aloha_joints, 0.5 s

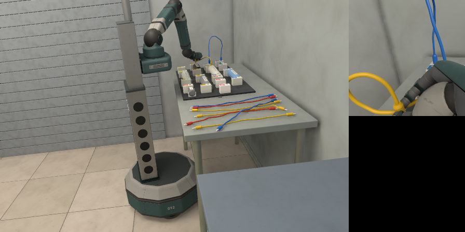R joints -48 54 111 -49 64, 459 493 899, 1 81 -59, 100 3 5, 2, tips 16 35 124, 16 58 125, 7 45 63. Torso joints 686. Base. Camera -169 -1700 1371, 16 91 -39, 97 -22 -10
[-0.831, 0.948, 1.937, -0.861, 1.115, 0.02, 0.016, 0.035, 0.124, 0.016, 0.058, 0.125, 0.007, 0.045, 0.063, 0.686, 0.000, 0.000, 0.000]

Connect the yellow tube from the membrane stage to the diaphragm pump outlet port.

[-0.831, 0.974, 1.933, -0.905, 1.100, 0.00, 0.018, 0.050, 0.118, 0.018, 0.044, 0.119, 0.007, 0.045, 0.063, 0.686, 0.000, 0.000, 0.000]
